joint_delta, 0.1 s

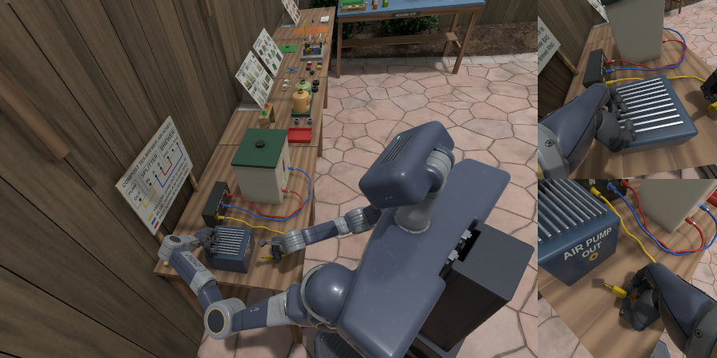R joints -12 34 -56 86 -1 -96 108, 433 108 841, 3 38 -92, 81 -56 -20, 0, tips 17 35 107, 19 55 108, 7 45 63, -10 43 56, -22 42 51. L joints 38 68 -61 42 95 -80 -43, 604 243 921, -27 -26 -93, -70 71 0, 6, tips 18 -32 107, 18 -62 108, 6 -43 74, -4 -39 67, -29 -38 57. Torso joints 588. Base. Camera -56 417 1868, 57 -42 -71, -69 -71 -14

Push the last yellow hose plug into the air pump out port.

R459527516453495473591501t501512494i502490494m500500501r499500500l501499500 L494491499487499507486501t500500500i500500500m499500499r503500500l499499502 B500500500
